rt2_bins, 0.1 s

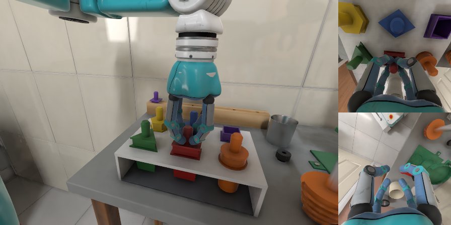R 410 -178 228, 1 1 -100, 99 16 1, 32, tips 0 -23 123, 23 0 123, 0 23 123, -23 0 123. L 338 206 102, -3 1 -100, 97 -23 -3, 9, tips 0 8 123, 11 0 122, 0 -14 123, -12 0 122. Base. Head 44 23. Camera 143 64 245, 66 64 -39, 70 -72 0

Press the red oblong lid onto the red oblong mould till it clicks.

0 128 128 128 128 128 128 188 128 128 128 128 128 128 128 128 128 128 128 128 128 128 125 128 128 128 255 128 128 128 128 128 128 128 128 128 128 128 128 128 128 128 128 128
